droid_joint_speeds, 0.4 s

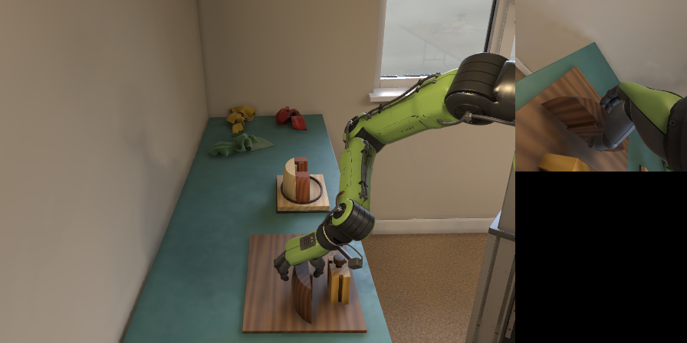R joints -37 53 125 -91 76, 240 -459 861, -29 -23 -93, 63 -78 0, 58, tips 15 10 125, 23 83 125, 6 83 125, -10 40 66. Torso joints 771. Base. Camera 912 24 1547, -66 -60 -44, -65 76 -4

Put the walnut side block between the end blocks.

[0.00, 0.00, 0.00, 0.00, 0.00, 0.53, 0.000, 0.016, 0.000, 0.000, -0.019, 0.000, 0.000, -0.018, 0.000, 0.000, 0.000, 0.000, 0.000, 0.000, 0.000, 0.000]
